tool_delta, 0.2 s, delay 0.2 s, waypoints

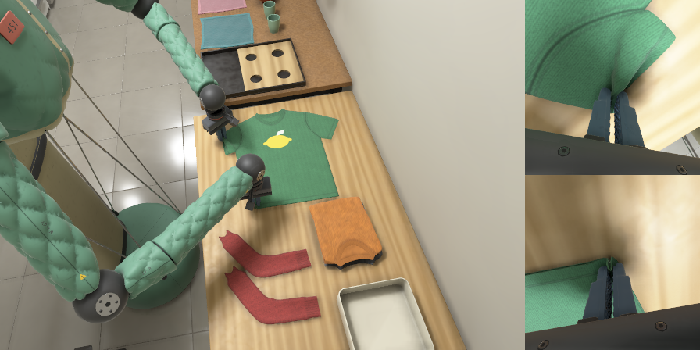R -91 1059 596, 0 100 1, -99 0 -16, 4. L -227 1059 895, 0 100 0, -75 -1 -67, 7. Base. Camera 1073, -5 83 56, 100 6 0

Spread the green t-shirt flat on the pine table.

R500500499500500500497 L500499497501500501497 B500500500
